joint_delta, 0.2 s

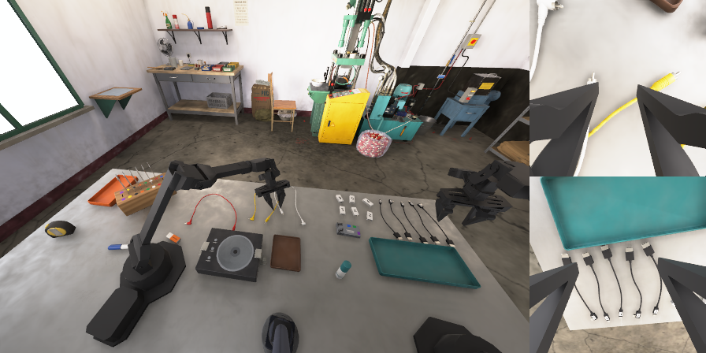R joints 1 -4 99 -2 85 1, 395 -472 198, -2 -4 -100, -1 100 -4, 66. L joints 37 39 67 24 80 70, 415 101 55, -31 -27 -91, -63 78 -2, 32. Camera -79 22 676, 72 19 -66, 26 -97 0

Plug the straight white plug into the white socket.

L506565403501526533503
